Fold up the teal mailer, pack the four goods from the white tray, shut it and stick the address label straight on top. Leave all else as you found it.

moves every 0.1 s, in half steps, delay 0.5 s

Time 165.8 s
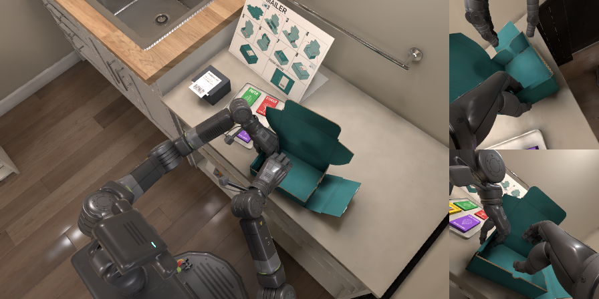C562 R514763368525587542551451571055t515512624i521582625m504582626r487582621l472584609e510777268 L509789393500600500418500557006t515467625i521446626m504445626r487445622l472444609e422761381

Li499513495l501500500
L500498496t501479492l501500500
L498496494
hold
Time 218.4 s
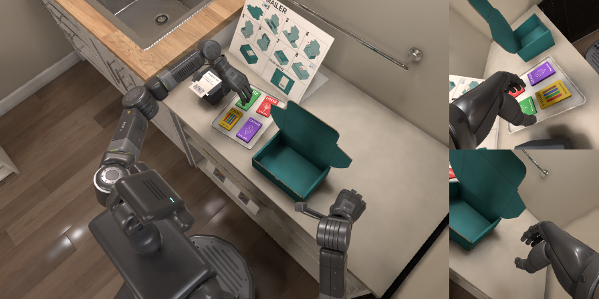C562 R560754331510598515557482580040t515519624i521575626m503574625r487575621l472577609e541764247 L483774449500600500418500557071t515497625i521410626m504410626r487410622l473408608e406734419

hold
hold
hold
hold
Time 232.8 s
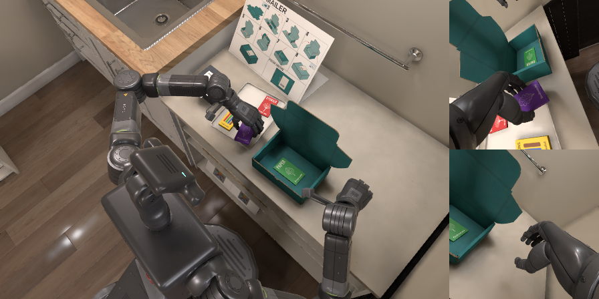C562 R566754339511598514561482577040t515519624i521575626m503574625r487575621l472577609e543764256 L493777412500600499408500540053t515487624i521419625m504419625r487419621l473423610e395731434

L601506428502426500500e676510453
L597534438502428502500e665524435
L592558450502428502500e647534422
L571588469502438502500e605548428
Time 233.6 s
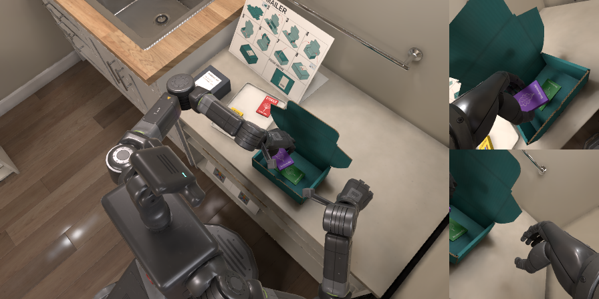C562 R567754339511598514561482577040t515519624i521575626m503574625r487575621l472577609e543764256 L523771382500600498413499451053t515487624i521419625m504419625r487419621l473423610e441732427

hold
hold
hold
hold
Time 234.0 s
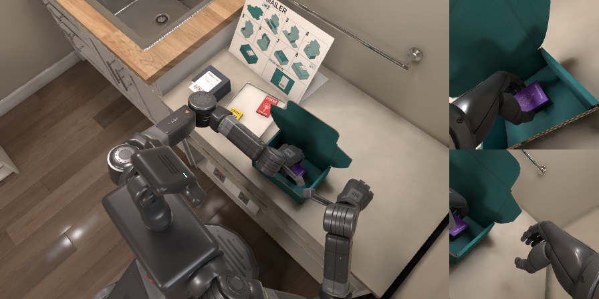C562 R567754339511598514561482577040t515519624i521575626m503574625r487575621l472577609e543764256 L532788379500600500431500428053t515487624i521419625m504419625r487419621l473423610e456741415

hold
L496498502
hold
L496498502
hold
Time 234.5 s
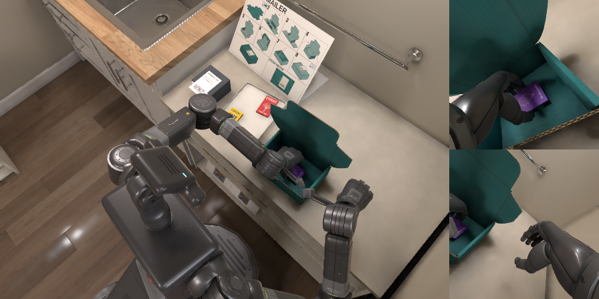C562 R567754339511598514561482577040t515519624i521575626m503574625r487575621l472577609e543764256 L532791379500600500431500428053t515487624i521419625m504419625r487419621l473423610e456743415

Lt499485498r501502500
hold
Lt499491499i499505500m500503500r500501500
Lt500499500i500501500m500501500r500501500
Lt501501500i500499500m500499500r500499500l500499500
Lt501501500i500498500m500498500r500498500l500498500
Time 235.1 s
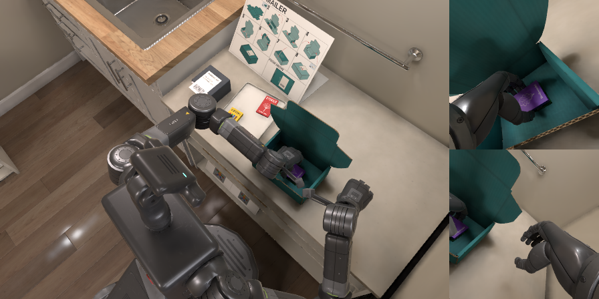C562 R567754339511598514561482577040t515519624i521575626m503574625r487575621l472577609e543764256 L532791379500600500431500428053t515487624i521419625m504419625r487419621l473423610e455743415

Lt500501500i500498500m500498500r500497500l500497500
Lt500502500i500497500m500497500r500497500l500497500
Lt500507500i500494500m500494500r500494500l500490500
Lt500506500i500496500m500496500
Ll500494499
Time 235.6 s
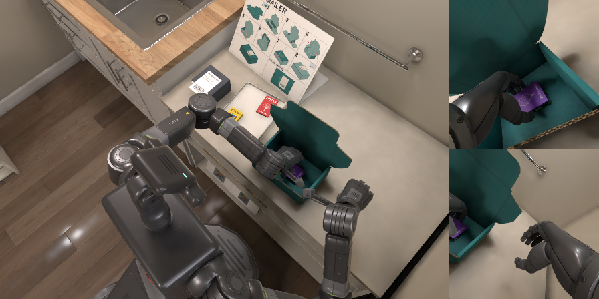C562 R567754339511598514561482577040t515519624i521575626m503574625r487575621l472577609e543764256 L532791379500600500431500428055t515489624i521418625m504418625r487419622l473422610e455743415

Lt500501500m500499500l500498499
hold
hold
L498490500
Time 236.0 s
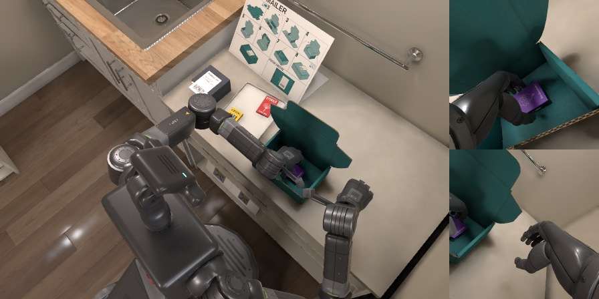C562 R567754339511598514561482577040t515519624i521575626m503574625r487575621l472577609e543764256 L532791379500600500431500428066t515493624i521412626m504413625r487413622l472413610e455743415

L498472500
L490450506
L467430523500498496500
L444420540500502496500
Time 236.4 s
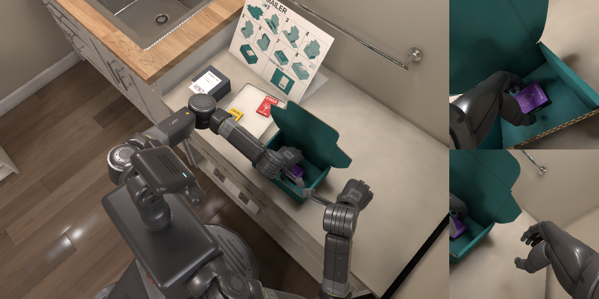C562 R567754339511598514561482577040t515519624i521575626m503574625r487575621l472577609e543764256 L532791379500600500431500428069t515495624i521412625m504411625r487411622l473412610e455743415

L430418547500516494500e423458561
L422424549500534496500e399454566
L414438550500550496500e369460568
L408458554500560496500e342470559
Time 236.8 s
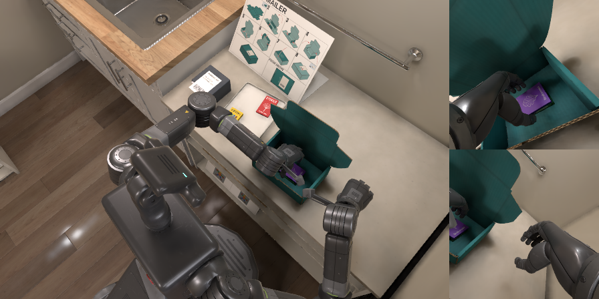C562 R567754339511598514561482577040t515519624i521575626m503574625r487575621l472577609e543764256 L531785380500600500431500427069t515495624i521412625m504411625r487411622l473413610e456741415

L404484558502564498500
L407506566502566498500
L413524572502568500500
L421530581502566500500
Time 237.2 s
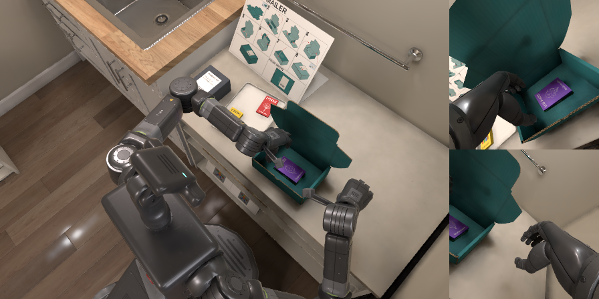C562 R567754339511598514561482577040t515519624i521575626m503574625r487575621l472577609e543764256 L518770389503600500422502438069t515495624i521412625m504411625r487411622l473413610e442734426

L432528585502564502500
L440524587502562502500
L446518588502562502500
L446514590502562502500
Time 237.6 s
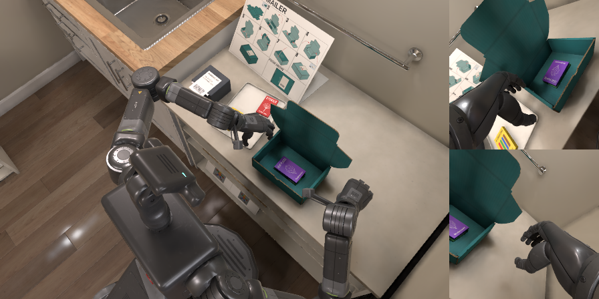C562 R567754339511598514561482577040t515519624i521575626m503574625r487575621l472577609e543764256 L501768400504600499403504475069t515495624i521412625m504411625r487411622l473413610e411730435

L446508594502566504500
L448502594502566504500
L465500564502548502500
hold
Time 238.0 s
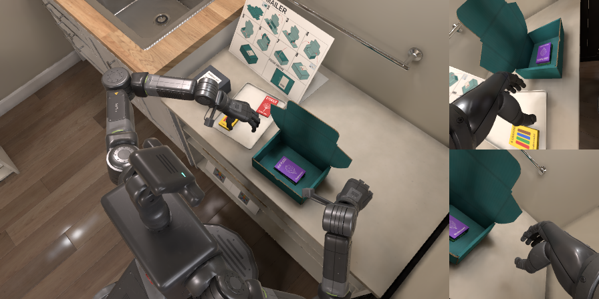C562 R567754339511598514561482577040t515519624i521575626m503574625r487575621l472577609e543764256 L488774416503600499402503517069t515495624i521412625m504411625r487411622l473413610e388727434

L496498502e504494502
hold
hold
hold
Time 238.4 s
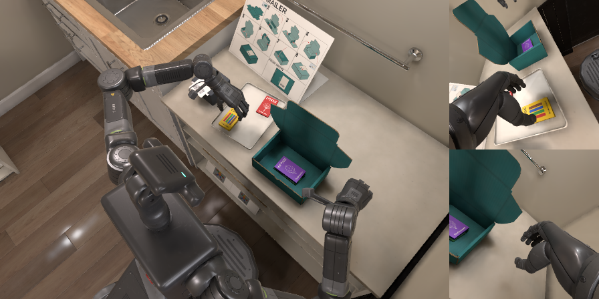C562 R567754339511598514561482577040t515519624i521575626m503574625r487575621l472577609e543764256 L478775435500600499417501555069t515495624i521412625m504411625r487411622l473413610e384727433

hold
L500498498500502500500
L502496496
L502496494
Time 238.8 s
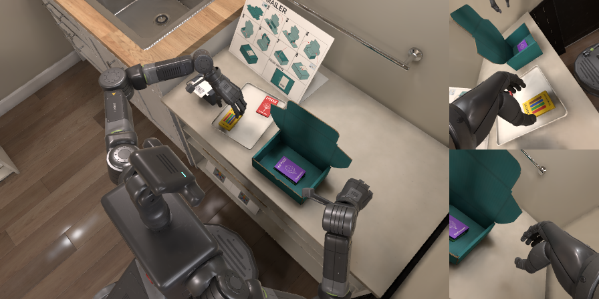C562 R567754339511598514561482577040t515519624i521575626m503574625r487575621l472577609e543764256 L477775436500600500420500560069t515495624i521412625m504411625r487411622l473413610e385726433

hold
hold
hold
L500522498t500499500m500501500
L502544498500502500500
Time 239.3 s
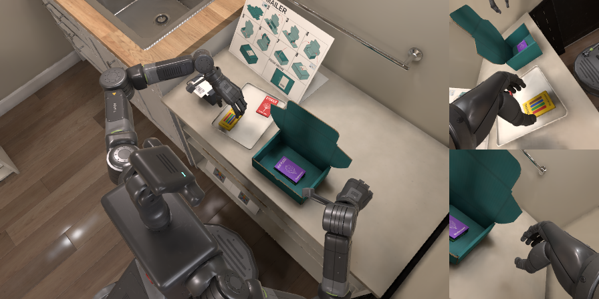C562 R567754339511598514561482577040t515519624i521575626m503574625r487575621l472577609e543764256 L477775436500600500420500560069t515495624i521412625m504411625r487411622l473413610e386726433

L502560498500504500500
L500558498
L500548498
L498536498
L500528498
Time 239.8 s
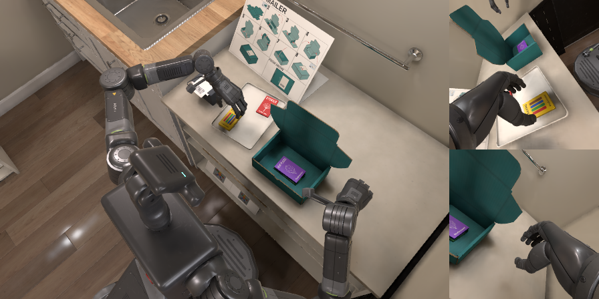C562 R567754339511598514561482577040t515519624i521575626m503574625r487575621l472577609e543764256 L478776436500600500420500560069t515495624i521412625m504411625r487411622l473413610e386727433

L498524498
L500516498
hold
hold
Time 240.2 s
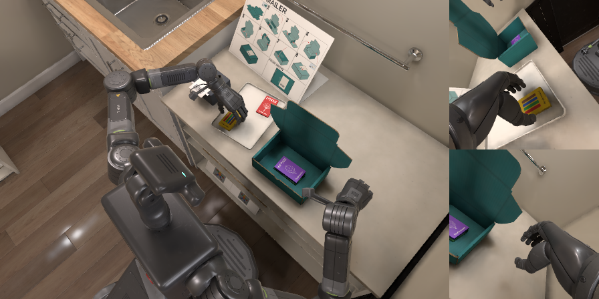C562 R567754339511598514561482577040t515519624i521575626m503574625r487575621l472577609e543764256 L478788436500600500421500562068t515495624i521412625m504412625r487411622l473413610e387730433

hold
Lt500495500i500505500m500505500r500505500l500501499
hold
Lt500495500i500505500m500505500r500505500l499500499
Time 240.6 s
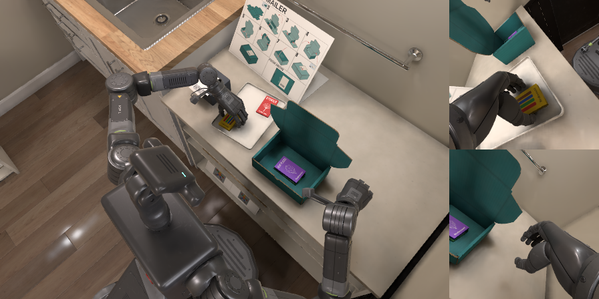C562 R567754339511598514561482577040t515519624i521575626m503574625r487575621l472577609e543764256 L478793436500600500421500562068t515495624i521412625m504412625r487411622l473413610e388732433

Lt500495500i500505500m500505500r500505500l499498499
Lt500495500i500505500m500505500r500505500l499497498
Li500505500m500505500r500505500l499496498
Lt500501500i500505500m500501500r500505500l499492498
Li500505500m500499500r500505500
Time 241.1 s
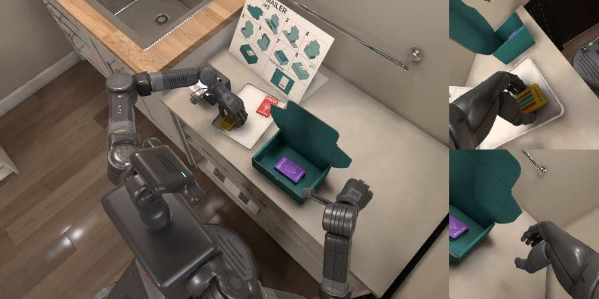C562 R567754339511598514561482577040t515519624i521575626m503574625r487575621l472577609e543764256 L478793436500600500421500562060t515492624i521416625m504417625r487416622l474417611e388732433

Lt500495500i500501500m500501500
Lt500487499i500502499m500503499r500501500
Lt501482498i500505499m500504499r500501500
Li500506499
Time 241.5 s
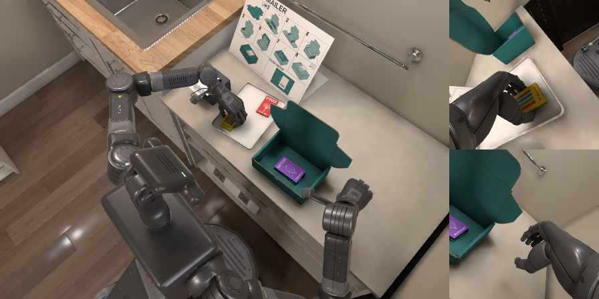C562 R567754339511598514561482577040t515519624i521575626m503574625r487575621l472577609e543764256 L478793436500600500421500562053t515489624i521421626m504421625r487421622l473417611e388732433

Lt500484498i500508499m500504499
L500498498500502500500
hold
hold
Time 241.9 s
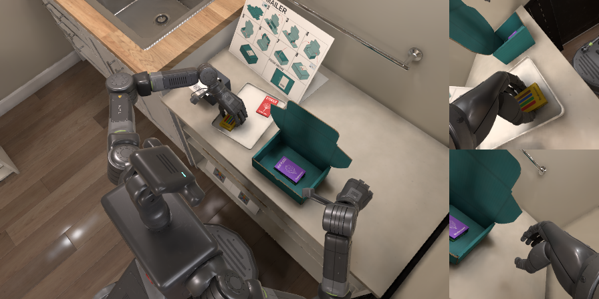C562 R567754339511598514561482577040t515519624i521575626m503574625r487575621l472577609e543764256 L478793436500600500421500562051t516488624i521422625m504422625r487423622l472410609e388732433

L500478498
L502456492500496500500
L517438465502474500500e484470501
L533436435504450502500
L546438414506436500500
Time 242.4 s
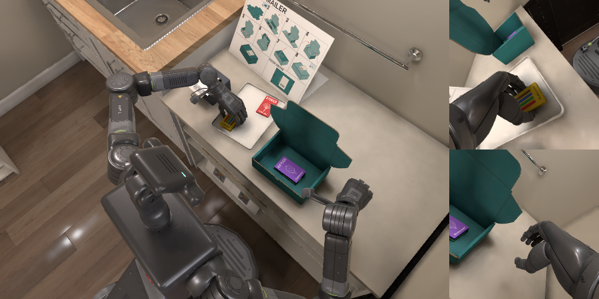C562 R567754339511598514561482577040t515519624i521575626m503574625r487575621l472577609e543764256 L478793436500600500422500562050t516487624i521422625m504422625r487423622l472410609e388732433

L550442412504436500500
L554448412502436498500
L558450413502434498500
L564454413502432498500t499485498m500504500
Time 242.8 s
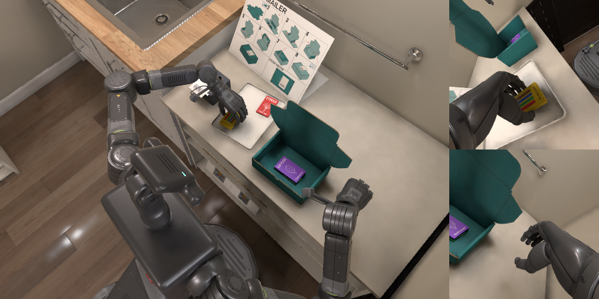C562 R567754339511598514561482577040t515519624i521575626m503574625r487575621l472577609e543764256 L480785432500600501416499554050t516487624i521422625m504422625r487423622l472410609e386728433

L570458415502430498500
L576466415500428496500e654506502
L583474416500428496500e672506487
L585492418500430496500e681510466
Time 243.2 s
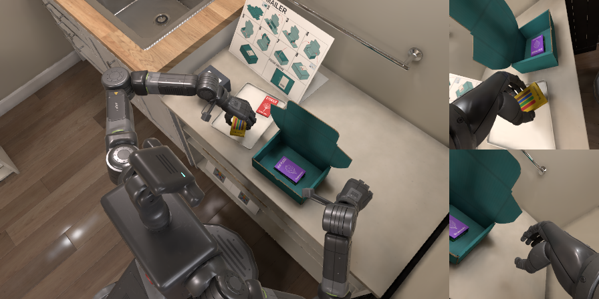C562 R567754339511598514561482577040t515519624i521575626m503574625r487575621l472577609e543764256 L489775416499600504401498515050t516487624i521422625m504422625r487423622l472410609e392726434

L589508424500430498500e682516444
L587530430498440498500
L586546440498454498500
L576568451496472498500
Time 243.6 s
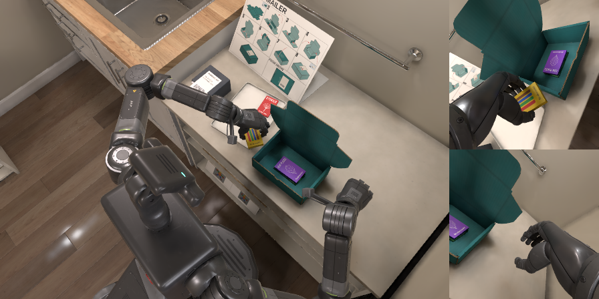C562 R567754339511598514561482577040t515519624i521575626m503574625r487575621l472577609e543764256 L501768402498600504403499476050t515487624i521422625m504422625r487423622l472410609e410727436

L568580461496488498500
L547576474e535536465
L522556489
L502530500
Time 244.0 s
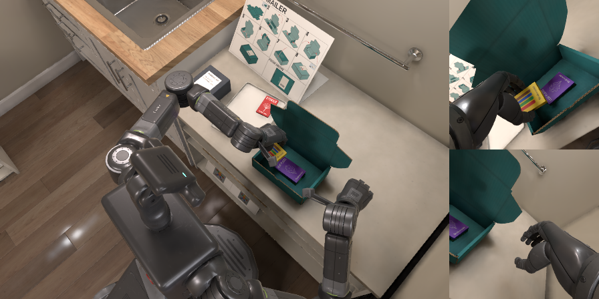C562 R567754339511598514561482577040t515519624i521575626m503574625r487575621l472577609e543764256 L518769387499600503423501436050t515487624i521422625m504422625r487423622l472410609e443730427

hold
L496502502
hold
hold
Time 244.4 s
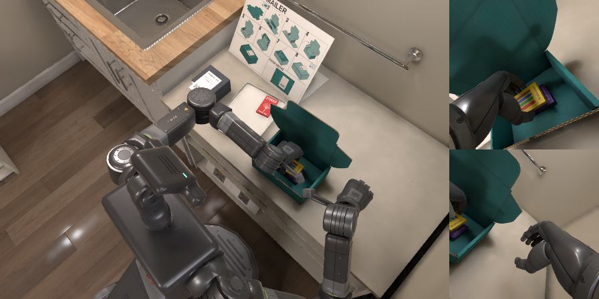C562 R567754339511598514561482577040t515519624i521575626m503574625r487575621l472577609e543764256 L532785379499600500431500427050t515487624i521422625m504422625r487423622l472410609e457739415

L498498500
Lt499485498m501505499r501503499
L496498502
hold
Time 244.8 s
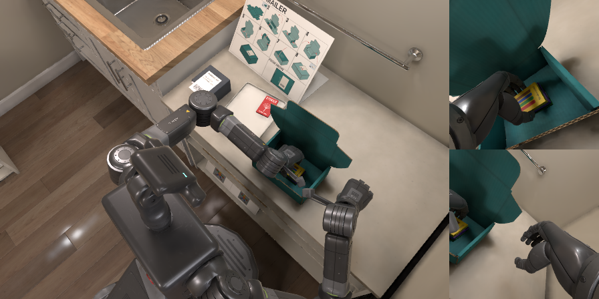C562 R567754339511598514561482577040t515519624i521575626m503574625r487575621l472577609e543764256 L532787379500600500431500427050t515487624i521422625m504422625r487423622l472410609e457740415

hold
hold
Lt499490499i500505499m500503499r500502500
Lt500498500i500501500m500501500r500501500
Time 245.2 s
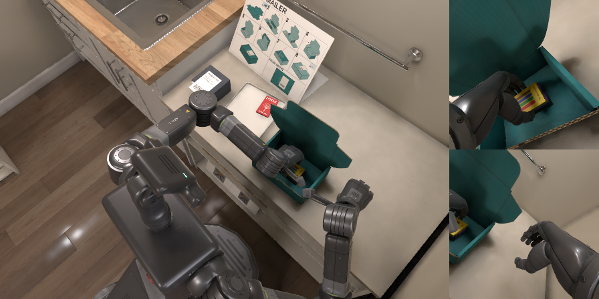C562 R567754339511598514561482577040t515519624i521575626m503574625r487575621l472577609e543764256 L532787379500600500431500427050t515487624i521422625m504422625r488423622l472410609e457740415

Lt500501500i500499500m500499500r500499500l500499500
Lt500501500i500498500m500498500r500498500l500498499
Lt500501500i500498500m500498500r500497500
Lt500502500i500497500m500497500r500497500l500496499
Lt500506500i500493500m500492500r500492500l499493497
Lt500507500i500492500m500491500r500490500l499492497
Lt500504500i500494500l500496498
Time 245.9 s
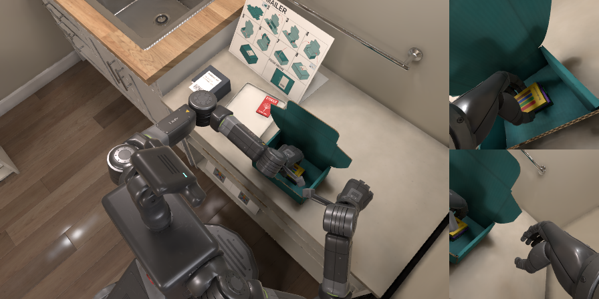C562 R567754339511598514561482577040t515519624i521575626m503574625r487575621l472577609e543764256 L532788379500600500431500427053t515489624i521421625m504422625r488422622l472410609e456740415

Lr500497500l500499500
Ll500502501
Ll500503502
Ll500504502
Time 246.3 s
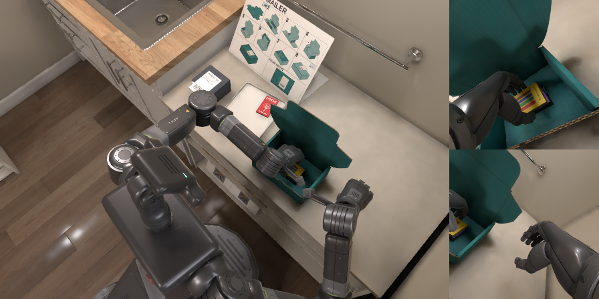C562 R567754339511598514561482577040t515519624i521575626m503574625r487575621l472577609e543764256 L532787379500600500431500427060t515492624i521417625m504417625r488417622l473407608e456740415

Ll500504502
L498492500
L498476500
L490450504
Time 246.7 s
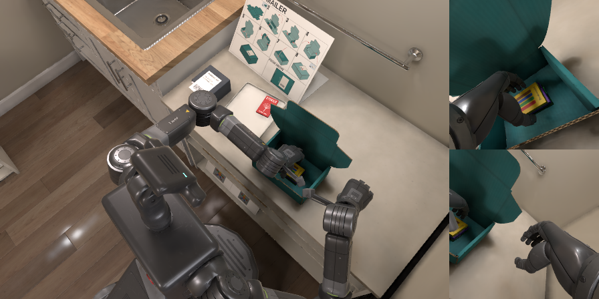C562 R567754339511598514561482577040t515519624i521575626m503574625r487575621l472577609e543764256 L532787379500600500431500427070t515496624i521411625m504411625r488410622l472404606e456740415

L471424517
L449408530500502502500e466450537
L430404541500504502500
L420412547500506504500
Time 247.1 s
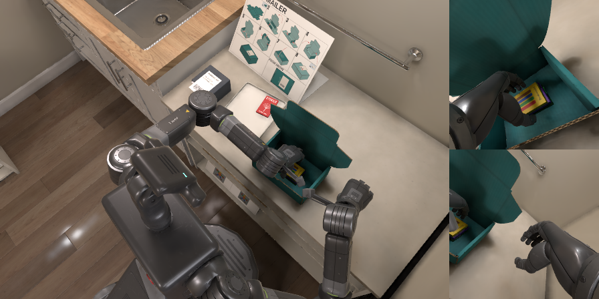C562 R567754339511598514561482577040t515519624i521575626m503574625r487575621l472577609e543764256 L532787379500600500431500427070t515496624i521411625m504411625r488410622l472409609e456740416

L410428556500512502500
L407448562500524502500
L401472572500542502500
L405496580500556502500e322490544
